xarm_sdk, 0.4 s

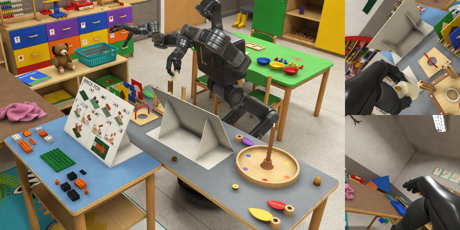R 514 -384 1061, 73 -23 -64, 61 -19 77, 96, tips 15 -12 123, 21 106 124, 4 106 125, -13 107 122, -28 104 102. L 374 69 992, -3 12 -99, -97 -24 0, 30, tips 15 -25 124, 23 -70 125, 5 -70 125, -10 -43 56, -22 -42 51. Base. Camera 1291 1679 1812, -42 -75 -51, -88 48 2
right.set_servo_cartesian([514.3, -383.9, 1060.7, 129.9, -0.1, 72.6])
right.set_gripper_position(850)
right.move_thumb(14.9, -12.0, 123.1)
right.move_index(21.1, 105.7, 124.2)
right.move_middle(4.0, 106.3, 125.3)
right.move_ring(-12.5, 106.7, 121.6)
right.move_little(-28.1, 104.4, 102.2)
left.set_servo_cartesian([374.2, 69.4, 992.0, -179.9, 7.2, -75.9])
left.set_gripper_position(262)
left.move_thumb(15.2, -25.3, 124.1)
left.move_index(22.7, -70.3, 125.1)
left.move_middle(5.3, -69.5, 124.9)
left.move_ring(-9.8, -42.8, 55.7)
left.move_little(-21.9, -41.7, 50.9)
base.move(0.0, 0.0, 0.0)

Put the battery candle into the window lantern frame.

right.set_servo_cartesian([513.9, -382.4, 1061.5, 129.9, 0.1, 72.6])
left.set_servo_cartesian([374.0, 71.0, 992.1, -180.0, 7.1, -75.9])
left.set_gripper_position(132)
left.move_thumb(18.2, -57.3, 112.1)
left.move_index(20.9, -53.0, 120.1)
left.move_middle(5.8, -54.1, 118.9)
left.move_ring(-9.9, -43.0, 55.4)
left.move_little(-21.5, -41.7, 51.0)
base.move(1.4, -45.6, -0.7)
